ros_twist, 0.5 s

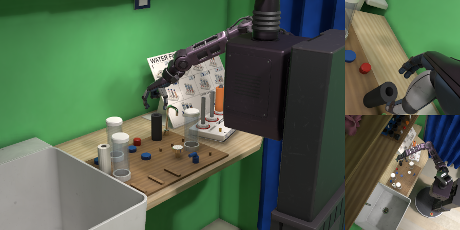R 579 -248 141, 0 0 -100, 93 36 0, 53, tips 13 6 104, 20 72 105, 5 72 105, -8 34 55, -18 32 50. Base. Camera -425 1012 733, 55 -75 -36, -81 -59 0

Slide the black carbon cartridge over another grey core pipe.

twist: {linear: {x: -0.003, y: -0.001, z: -0.051}, angular: {x: 0.00, y: 0.00, z: 0.00}}
gripper: {position: 0.053}
thumb: {thumb_x: 0.000, thumb_y: 0.000, thumb_z: 0.000}
index: {index_x: 0.000, index_y: 0.000, index_z: 0.000}
middle: {middle_x: 0.000, middle_y: 0.000, middle_z: 0.000}
ring: {ring_x: 0.000, ring_y: 0.000, ring_z: 0.000}
little: {little_x: 0.000, little_y: 0.000, little_z: 0.000}
cmd_vel: {linear: {x: 0.000, y: 0.000}, angular: {z: 0.000}}
